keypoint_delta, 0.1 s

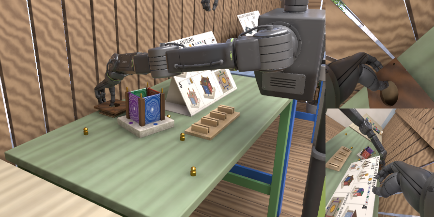R 201 119 1461, 0 100 0, -81 0 -59, 21, tips 12 23 104, 20 56 105, 6 56 105, -8 33 55, -18 33 50. L -230 470 1275, 0 100 0, 82 0 -58, 33, tips 12 -16 105, 20 -61 106, 5 -61 105, -8 -34 55, -18 -33 50. Base. Camera 502, 0 36 93, 100 1 0

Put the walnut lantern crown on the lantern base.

R500500500504500502496500497t500500500r500500500l500500500 L500499500487500509513500491t501485497i499506498m500506498r500500497l501500498 B500500500
